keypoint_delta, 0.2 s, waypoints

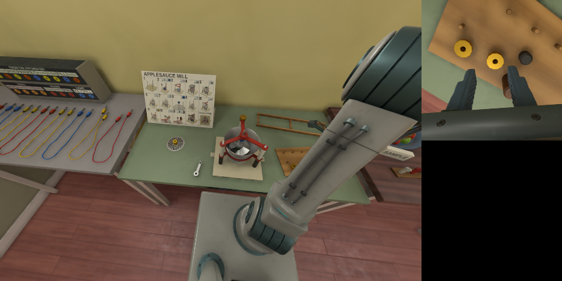R 454 561 313, -1 100 0, 76 1 65, 39. Base. Camera 651, 0 81 59, 100 0 0

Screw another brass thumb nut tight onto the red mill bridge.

R505534497503499499502499500 B500500500
